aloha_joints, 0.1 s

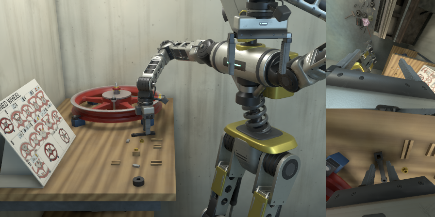R joints 37 86 -63 126 -109 71 -124, 292 -347 24, 0 0 -100, 22 98 0, 32. L joints 161 60 -126 95 -55 115 -86, 340 350 433, 0 0 -100, 89 -46 0, 110. Torso joints 466. Base. Camera 930 961 616, -46 -83 -32, -87 49 -1
[2.804, 1.050, -2.195, 1.658, -0.969, 2.012, -1.492, 1.00, 0.638, 1.494, -1.102, 2.204, -1.906, 1.244, -2.170, 0.29, 0.466, 0.000, 0.000, 0.000]

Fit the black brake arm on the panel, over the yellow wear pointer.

[2.804, 1.050, -2.195, 1.659, -0.969, 2.012, -1.492, 1.00, 0.622, 1.482, -1.113, 2.188, -1.926, 1.224, -2.144, 0.29, 0.466, 0.000, 0.000, 0.000]
